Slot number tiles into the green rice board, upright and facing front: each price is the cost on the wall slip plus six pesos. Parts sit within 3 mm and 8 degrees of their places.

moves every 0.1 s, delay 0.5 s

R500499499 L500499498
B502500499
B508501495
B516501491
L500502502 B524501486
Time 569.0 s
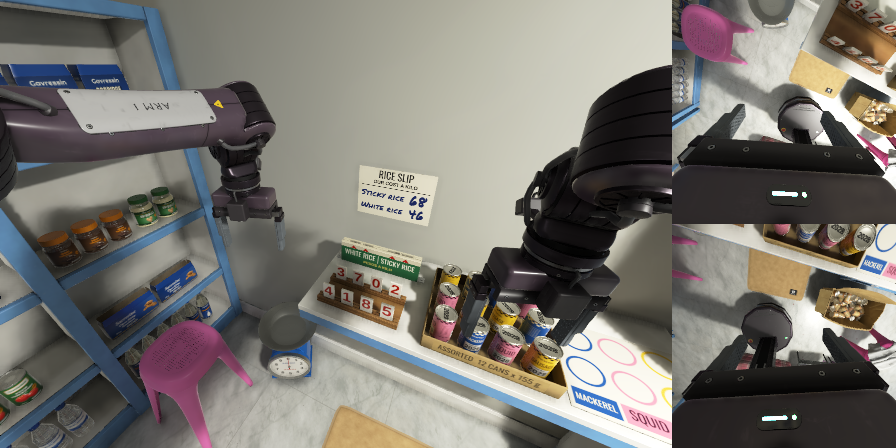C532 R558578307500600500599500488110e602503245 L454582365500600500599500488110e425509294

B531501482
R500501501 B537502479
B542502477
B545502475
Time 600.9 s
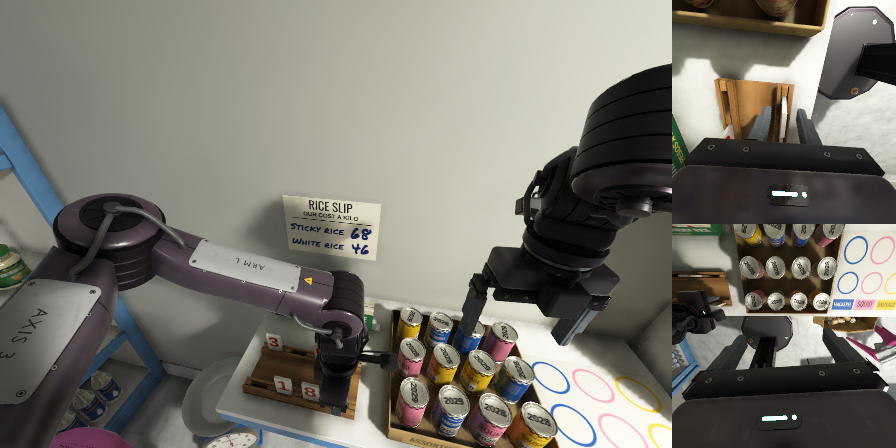C532 R558578307500600500599500488110e602503245 L499645317500600500479500402036e433542312

hold
hold
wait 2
L499499499
L499491499
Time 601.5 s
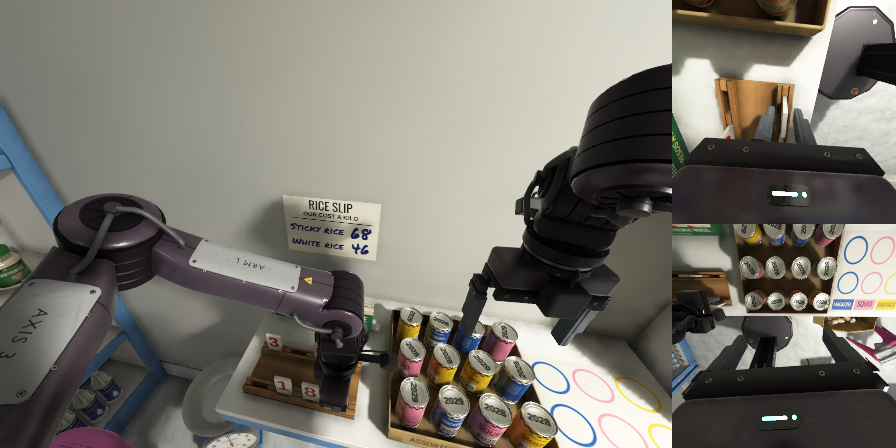C532 R558578307500600500599500488110e602503245 L499645317500600499479499402019e433542312

L499478499e497487497
L496467504e493479494
L491459511e488476491
L481462520
L472472529
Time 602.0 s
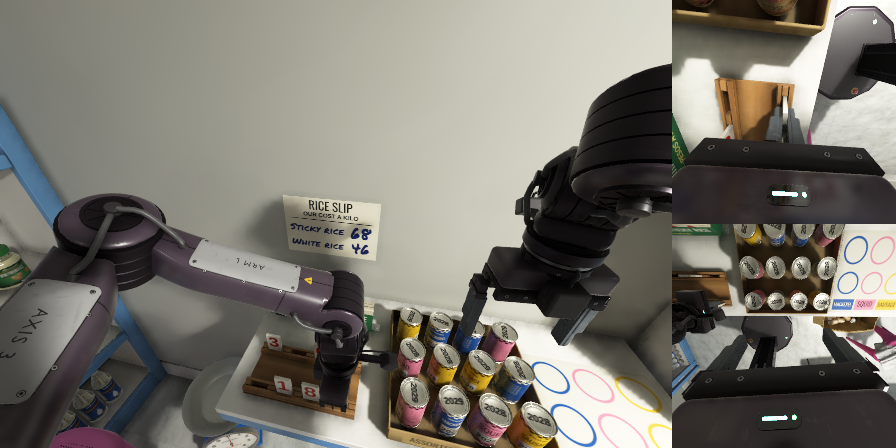C532 R558578307500600500599500488110e602503245 L499645317500600499479499402005e433542312

L466481534
L464487537
L465492539
L467494540501500500500
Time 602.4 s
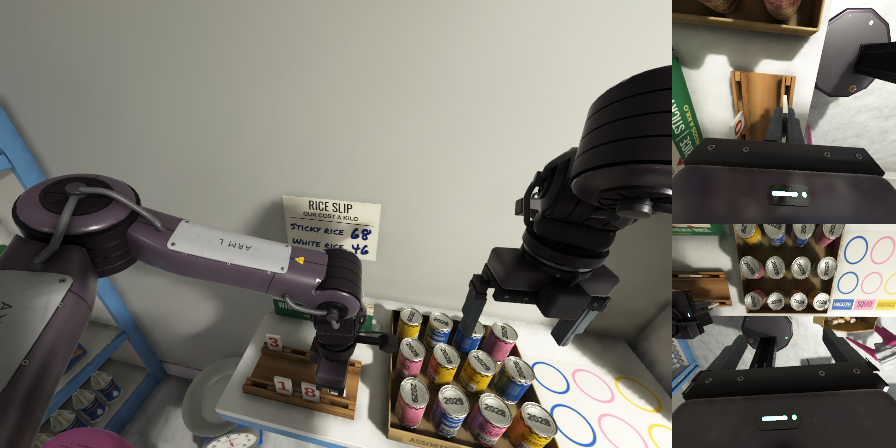C532 R558578307500600500599500488110e602503245 L497632320500600500479500402005e429534310

L470496541e499498499
L472498543
L477499545
L482501546
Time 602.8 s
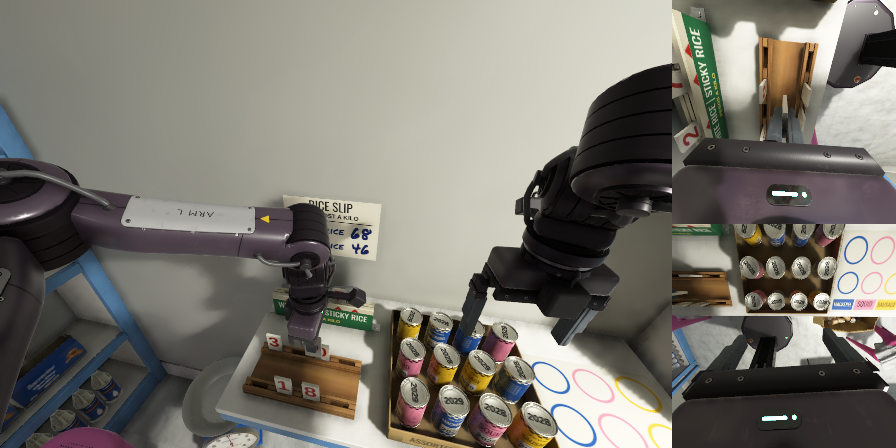C532 R558578307500600500599500488110e602503245 L484623334500600499479499402005e419530305

L489503543
L496504537
L500504529
L502503522
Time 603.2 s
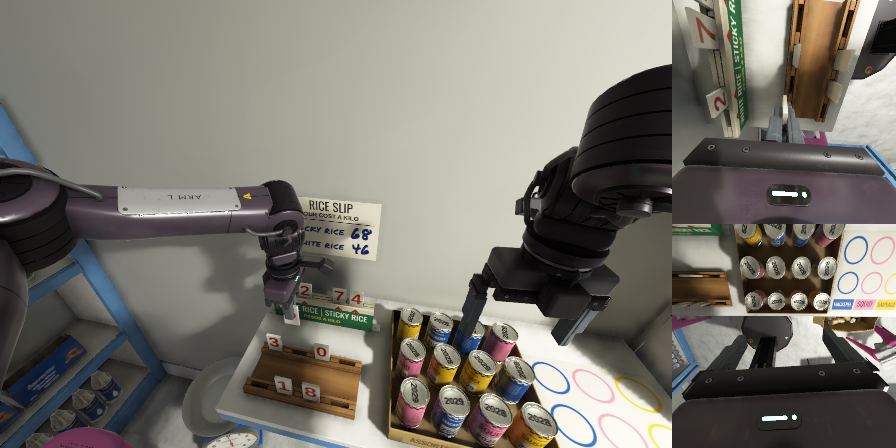C532 R558578307500600500599500488110e602503245 L471621353500600499479500402005e418530305

L502502513
hold
hold
hold
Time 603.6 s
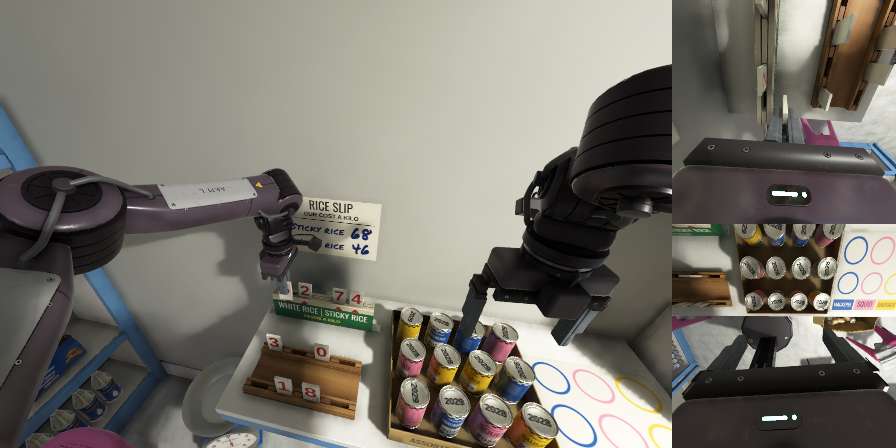C532 R558578307500600500599500488110e602503245 L465622372500600499479499402005e429534309

hold
hold
hold
L500500498
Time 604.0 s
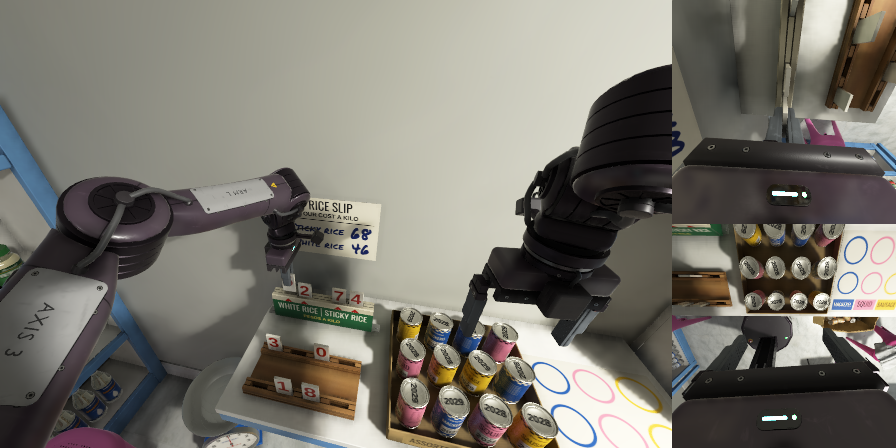C532 R558578307500600500599500488110e602503245 L466624379500600500479500402005e436537311

L500500497
hold
hold
hold
L500501499
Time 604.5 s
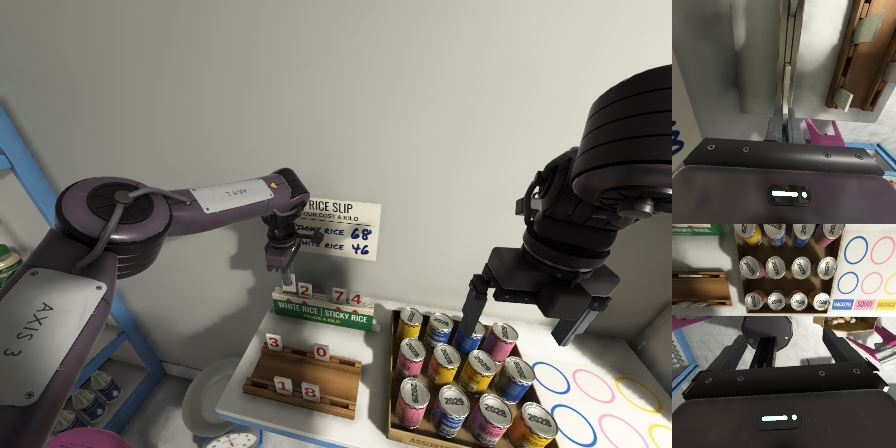C532 R558578307500600500599500488110e602503245 L466624379500600500479500402005e436537311

L500503499
L499505499501500500500
L499505499
L499505499
L499504499
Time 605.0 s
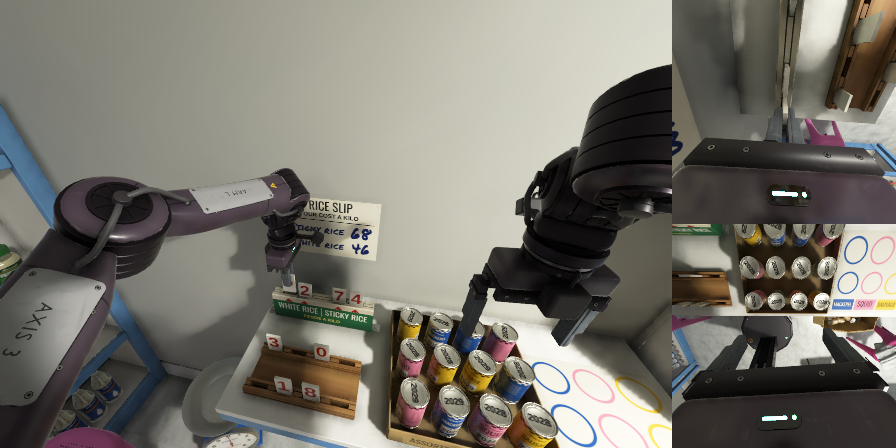C532 R558578307500600500599500488110e602503245 L466624379500600500479500402005e436537311

L500505498
L500505498
L499505498
L499505498
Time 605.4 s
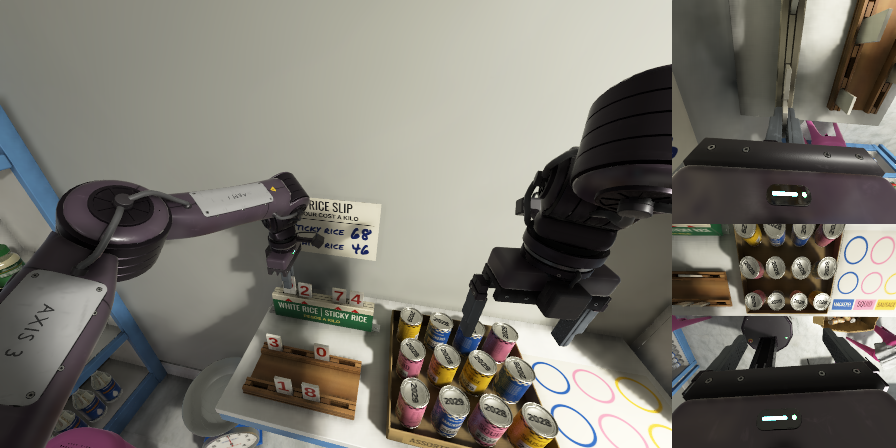C532 R558578307500600500599500488110e602503245 L466626379500600501479501402005e435538311

L500505498
L500503499
hold
L499500498
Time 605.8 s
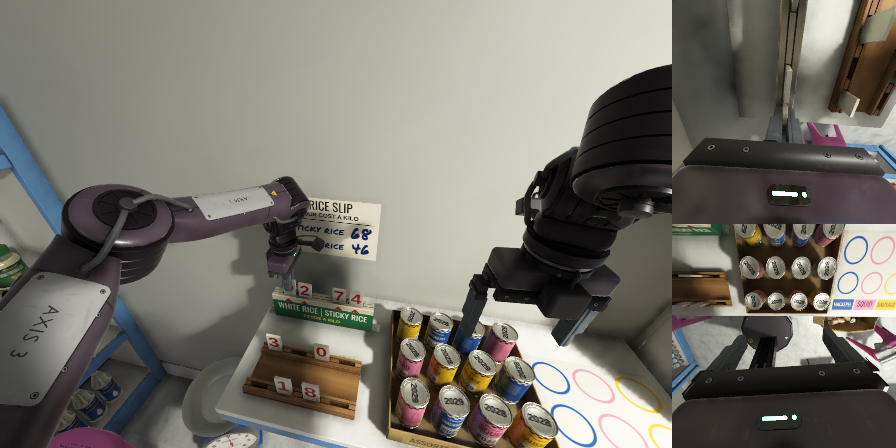C532 R558578307500600500599500488110e602503245 L466628379500600501479501402005e436540312

hold
hold
L499500498500500500531
hold
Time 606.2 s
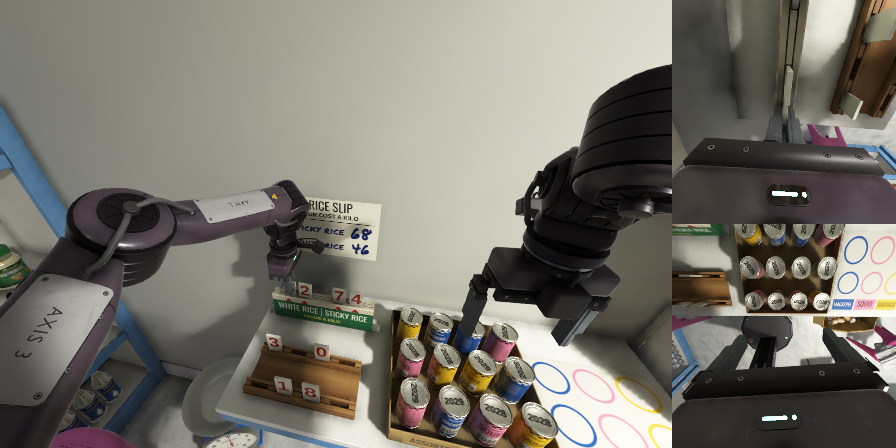C532 R558578307500600500599500488110e602503245 L466630379500600501479501402005e436541312

hold
hold
hold
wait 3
L500493499
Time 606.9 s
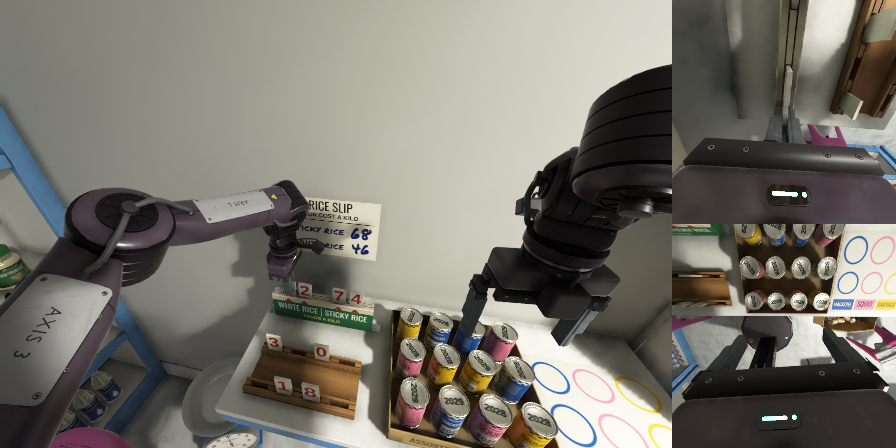C532 R558578307500600500599500488110e602503245 L466630379500600501479501402005e435541312

L499482499
L499470497e507483497
L499460495
L499454491
